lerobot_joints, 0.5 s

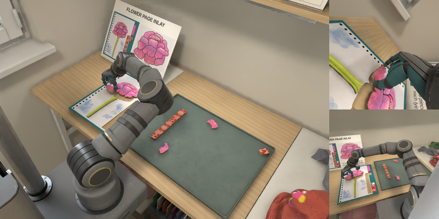R joints 13 68 73 88 -46 41 -33, 429 360 45, 0 2 -100, -2 100 2, 32, tips 13 9 105, 12 72 106, 6 37 59. Torso joints 445. Base. Camera -141 -419 845, 55 44 -71, 64 -77 1
{"j1.pos": 12.9, "j2.pos": 67.9, "j3.pos": 73.4, "j4.pos": 88.3, "j5.pos": -46.0, "j6.pos": 41.0, "j7.pos": -33.2, "grip.pos": 40, "thumb_x.pos": 12.6, "thumb_y.pos": 9.4, "thumb_z.pos": 104.6, "index_x.pos": 12.4, "index_y.pos": 71.8, "index_z.pos": 105.7, "middle_x.pos": 5.6, "middle_y.pos": 36.7, "middle_z.pos": 58.6, "t1.pos": 445.4, "forward.pos": 0.0, "left.pos": 0.0, "turn_left.pos": 0.0}

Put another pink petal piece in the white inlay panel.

{"j1.pos": 12.5, "j2.pos": 68.6, "j3.pos": 72.2, "j4.pos": 88.0, "j5.pos": -46.2, "j6.pos": 40.6, "j7.pos": -32.9, "grip.pos": 36, "thumb_x.pos": 12.6, "thumb_y.pos": 12.0, "thumb_z.pos": 104.5, "index_x.pos": 12.5, "index_y.pos": 69.1, "index_z.pos": 105.7, "middle_x.pos": 5.6, "middle_y.pos": 36.7, "middle_z.pos": 58.8, "t1.pos": 445.4, "forward.pos": 0.2, "left.pos": -0.1, "turn_left.pos": 0.0}
